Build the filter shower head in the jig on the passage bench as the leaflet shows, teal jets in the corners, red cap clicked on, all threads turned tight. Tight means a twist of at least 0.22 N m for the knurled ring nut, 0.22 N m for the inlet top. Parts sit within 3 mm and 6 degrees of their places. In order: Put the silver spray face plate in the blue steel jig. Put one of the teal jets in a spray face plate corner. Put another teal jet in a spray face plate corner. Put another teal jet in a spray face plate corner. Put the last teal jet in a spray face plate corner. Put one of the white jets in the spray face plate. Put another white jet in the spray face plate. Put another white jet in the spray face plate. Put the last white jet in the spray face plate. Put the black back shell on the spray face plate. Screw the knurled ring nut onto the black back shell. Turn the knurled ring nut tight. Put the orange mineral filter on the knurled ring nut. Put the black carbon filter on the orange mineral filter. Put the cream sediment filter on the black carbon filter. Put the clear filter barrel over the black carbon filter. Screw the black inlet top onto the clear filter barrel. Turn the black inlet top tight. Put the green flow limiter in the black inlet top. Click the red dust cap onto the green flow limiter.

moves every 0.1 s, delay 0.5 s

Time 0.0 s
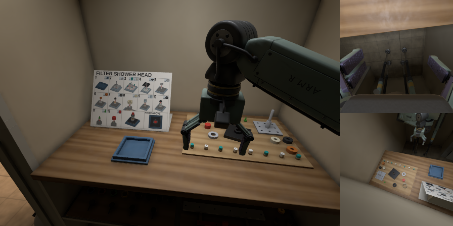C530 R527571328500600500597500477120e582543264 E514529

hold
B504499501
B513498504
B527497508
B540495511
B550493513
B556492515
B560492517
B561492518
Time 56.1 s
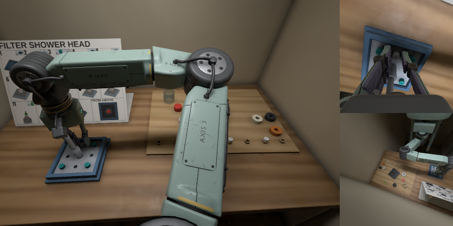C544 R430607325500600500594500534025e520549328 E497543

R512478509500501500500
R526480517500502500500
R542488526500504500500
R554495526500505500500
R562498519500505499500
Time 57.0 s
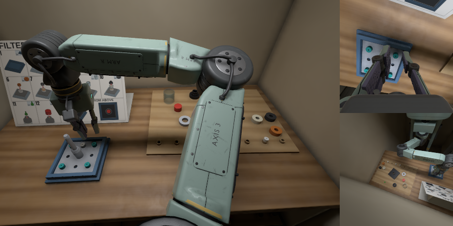C544 R444597334499600500595501530025e536548322 E497543

R567499494500505499500
R565499493499505499500e538498446
R567499493499506499500e534494440
R566498492500506499500e528501444
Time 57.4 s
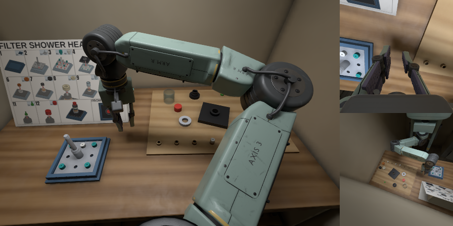C544 R471597338500600500597500522025e559552308 E497543

R565499493500505500500e522497442
R565500493499505500500e516498447
R554506494499504499500e513508460
R536517496500503499500e509514476
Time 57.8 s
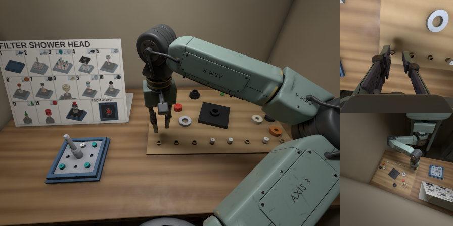C544 R500596336500600500599500514025e577553285 E497543

R519520499
R507515500
R501509500
hold
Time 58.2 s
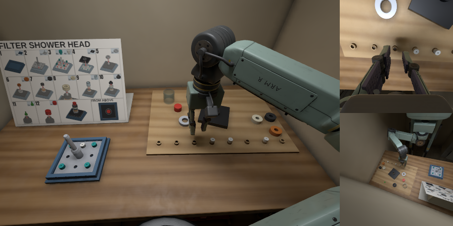C544 R528596333499600500600501506025e585555263 E497543

hold
hold
R500504500
R500509500
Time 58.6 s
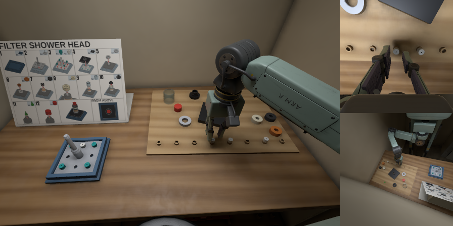C544 R536603332500600500600500505025e587560260 E497543

R500510500
R500508500
R500505500
hold
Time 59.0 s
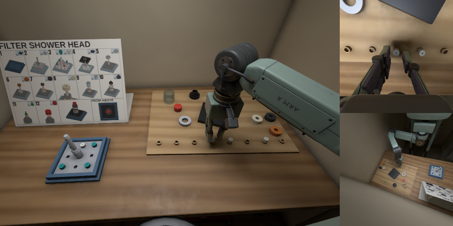C544 R536604332500600500600500505025e587560260 E497543

hold
R500500500
R500500500500500500486
hold
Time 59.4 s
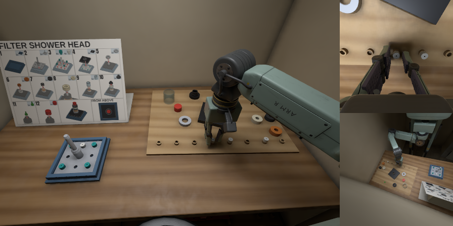C544 R536608332500600500600500505025e587562260 E497543

hold
hold
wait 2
R500499500500500500497
R500491500500500500497
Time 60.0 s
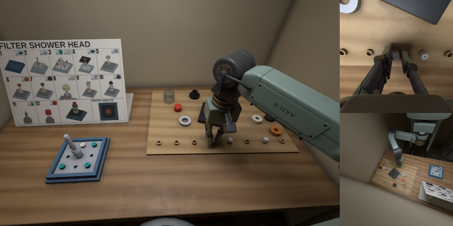C544 R536608332500600500600500505014e587562260 E497543

R499482500500501500497
R491475499500503500497
R480471498500507500506
R462474495500515500500
R447480493500522500500e483463519
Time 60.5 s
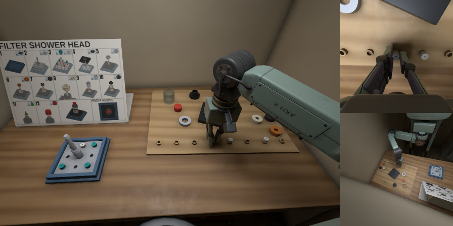C544 R535606332500600500600500505013e587561260 E497543

R440484492500524500500e480466526
R439484492500525501500e480480535
R440485492500524501500e480491543
R439484492500524501500e476494548
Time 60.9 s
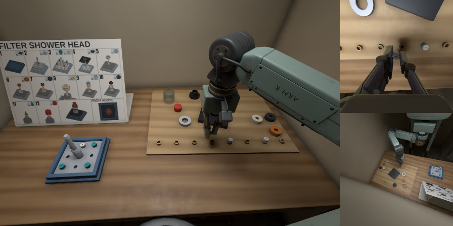C544 R527595331500600500600500492013e584552264 E497543

R439484492500524501500e471494549
R438484492500524501500e465494549
R439485492500524501500e460496549
R440485493500525501500e456497546
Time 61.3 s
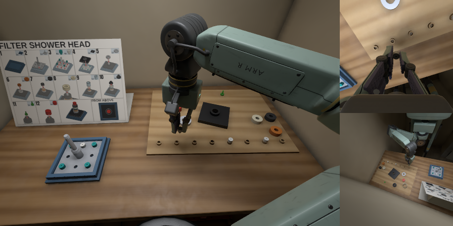C544 R501588327501600501590499457013e575541278 E497543

R440485493500525501500e450499545
R440485492500525501500e446499540
R439484492500525501500e443496533
R440485492501525501500e441495526
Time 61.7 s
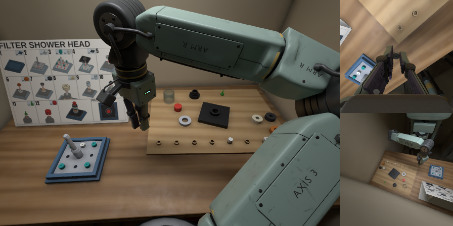C544 R474580323501600500570499428013e559538299 E497543

R442490492501527501500e442498522
R444498493500527501500e444504519
R454519495500519501500e457511516
R470540497501509501500e477516512
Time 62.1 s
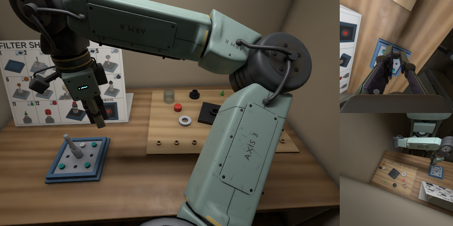C544 R448573320501600500538499408013e535536316 E497543

R486554499
R496558500500501501500
R501551501
R502537501
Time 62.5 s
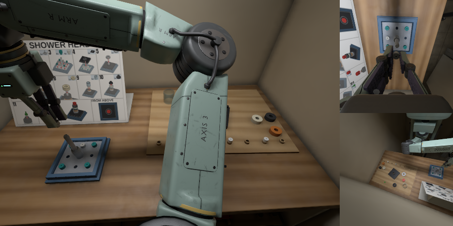C544 R425574316501600500504500400013e511537324 E497543

R501525500
R500513500
R501506500
hold
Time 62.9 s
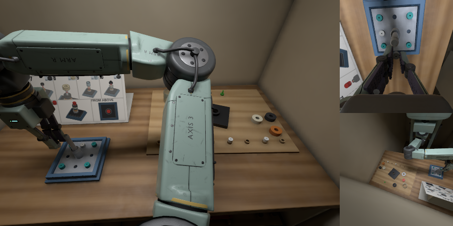C544 R421596315500600500501500400013e510546328 E497543

hold
hold
R499501500
R500503500
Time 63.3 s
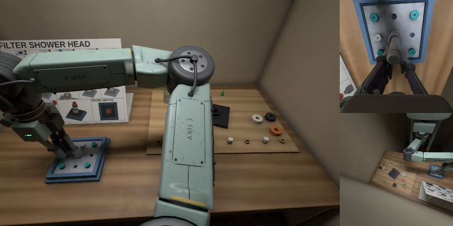C544 R421604316500600500501500400013e510549330 E497543

R500504500
R500504500
R500505500
R500505500
R500503500
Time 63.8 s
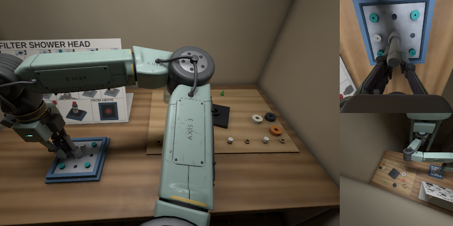C544 R421604316500600500501500400013e510549330 E497543

hold
hold
R500501500500500500511
hold
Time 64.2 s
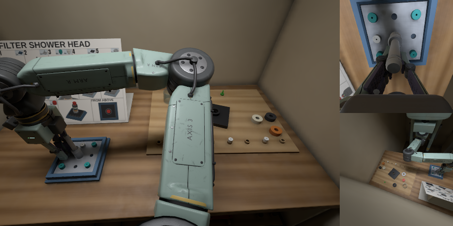C544 R421606316500600500501500400013e510550330 E497543

hold
R500500500
R500499500
R500494500
R500487500
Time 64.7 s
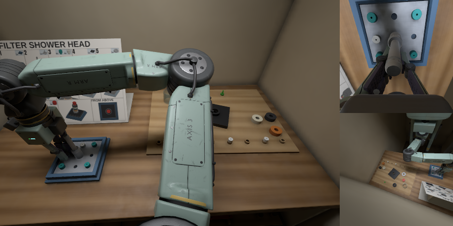C544 R421607316500600500501500400015e510550330 E497543

R500476500
R501464500
R504452500
R511446501500498500500
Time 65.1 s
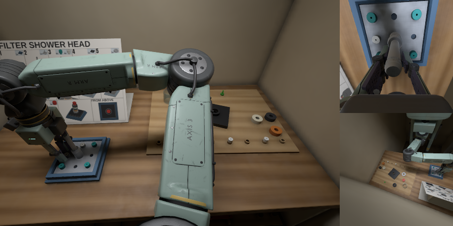C544 R421606316500600500501500400024e510550330 E497543

R530459504500490500500
R550476506500481499500
R563492508500476499500
R566503508499475499500e560520487
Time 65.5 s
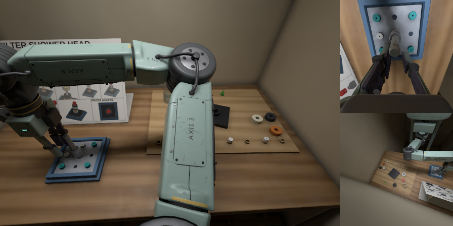C544 R422594316500600500501500400024e511543327 E497543

R567508509499476499500e565510474
R567509508500476499500e566505464
R566508507500477499500e560505459
R567508508499477499500e558502450
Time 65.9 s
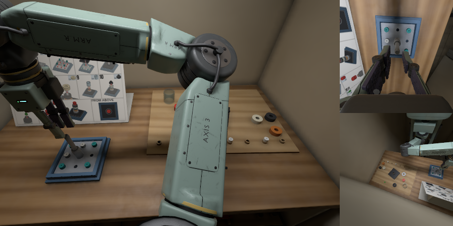C544 R437578318500600501520501402024e526545324 E497543

R566509508499477499500e551502447
R565508508500478499500e544500443
R566508508500476499500e538502442
R566508507500475499500e531507446
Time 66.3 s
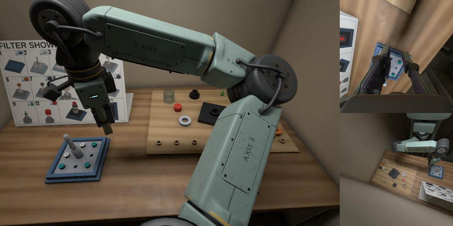C544 R465581321499600501553501415024e554549311 E497543

R566508508500476499500e524502445
R564508508500477499500e517497448
R566508508500476499500e513499452
R566509508500475499500e510503459
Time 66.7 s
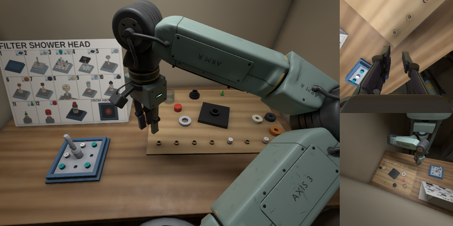C544 R494585325499600500578501438024e575550287 E497543

R563514508500475499500e508509469
R556519507500477499500e509519478
R539526505501486499500
R521530503501494499500
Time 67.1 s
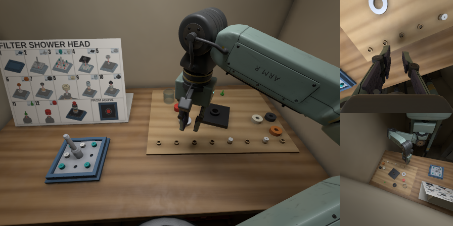C544 R522588329499600500595501469024e584551265 E497543

R508523502
R502514501
hold
R499502500
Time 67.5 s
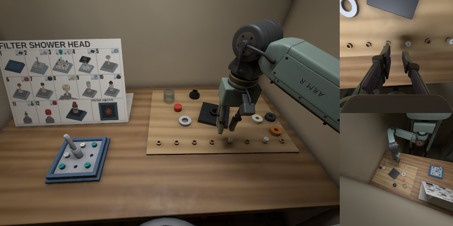C544 R547595332499600500600501503024e587558254 E497543

hold
hold
R500504500
R500508500
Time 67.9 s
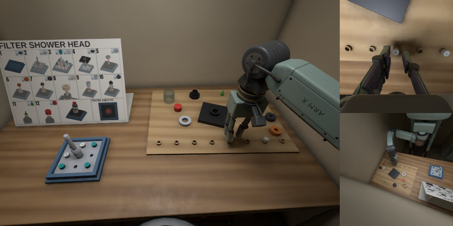C544 R551603333500600500600500506024e588563253 E497543

R500510500
R500509500
R500505500
hold
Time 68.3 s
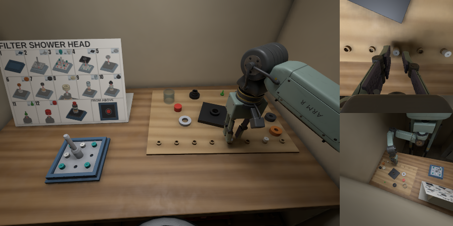C544 R551603333500600500600500506024e588563253 E497543

R500500500
hold
R500500500500500500486
hold
